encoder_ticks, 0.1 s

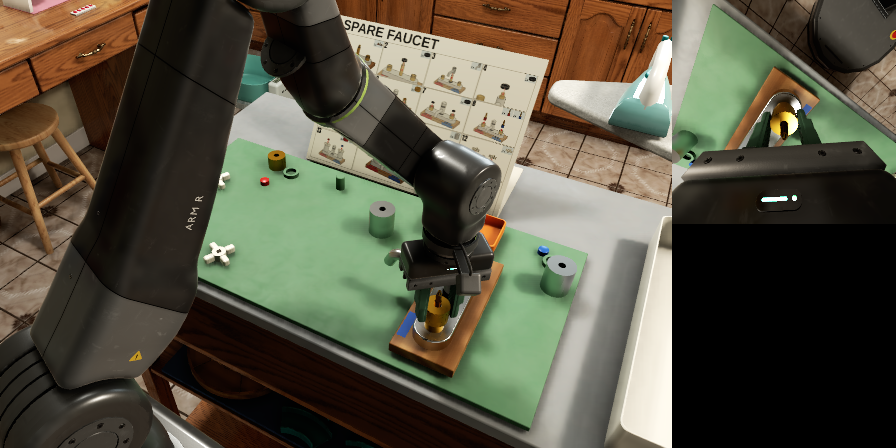R joints 16 41 96 0 44 120, 478 -189 90, 0 0 -100, -69 73 0, 36. Torso joints 491. Base. Camera -39 -360 715, 63 41 -66, 55 -84 0
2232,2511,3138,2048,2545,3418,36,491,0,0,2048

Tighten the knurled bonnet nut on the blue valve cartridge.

2232,2512,3137,2049,2546,3419,25,491,0,0,2048
